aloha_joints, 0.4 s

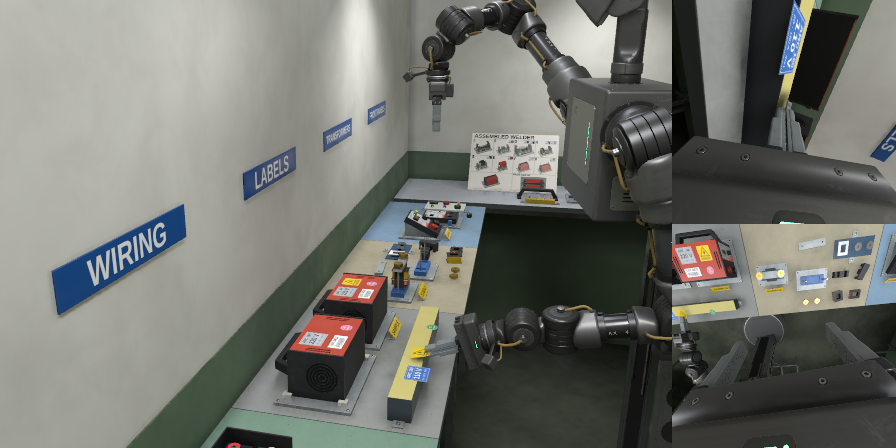R joints -30 139 43 113 -73 38 150, 455 -355 1358, 0 0 -100, 0 -100 0, 110. L joints -22 -1 -8 107 2 -17 86, 456 184 922, 93 -11 -36, 36 -4 93, 0. Torso joints 929. Base. Camera 479 1523 1612, 14 -95 -28, -99 -14 -1
[-0.383, -0.022, -0.148, 1.872, 0.038, -0.288, 1.492, 0.00, -0.525, 2.434, 0.757, 1.967, -1.268, 0.663, 2.614, 1.00, 0.929, 0.000, 0.000, 0.000]

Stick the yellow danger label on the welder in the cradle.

[-0.246, -0.047, -0.138, 2.028, 0.048, -0.702, 1.476, 0.00, -0.532, 2.438, 0.756, 1.959, -1.266, 0.662, 2.610, 1.00, 0.930, 0.000, 0.000, 0.000]
